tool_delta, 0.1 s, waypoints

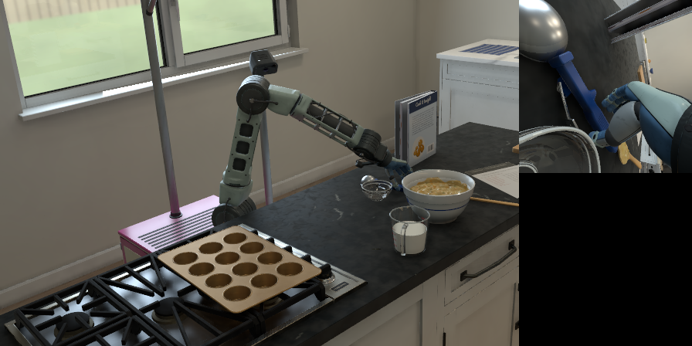R 432 874 2068, 34 89 -30, 64 1 77, 46, tips 13 11 105, 17 70 106, 4 69 106, -10 70 102, -23 72 92. Camera 1780, -3 36 93, 100 8 0

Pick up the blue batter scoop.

R500499501500500500501t500500500i500501500m500500500r500500500l500500500
